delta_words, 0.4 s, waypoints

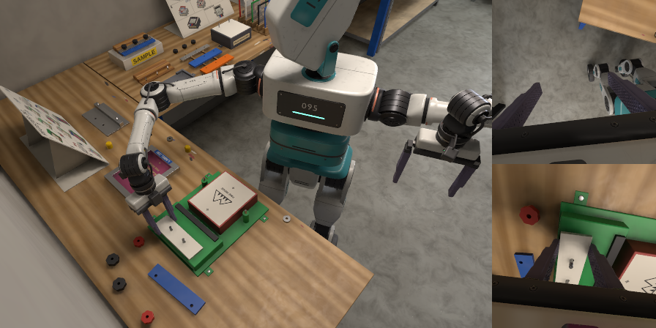R -286 972 600, 17 97 -14, 67 -1 75, 56. L 456 737 568, 0 100 0, -94 0 35, 128. Base. Camera 1026, -2 75 66, 100 2 0

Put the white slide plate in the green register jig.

R down 1 tipaway 0 open 14 L right 0
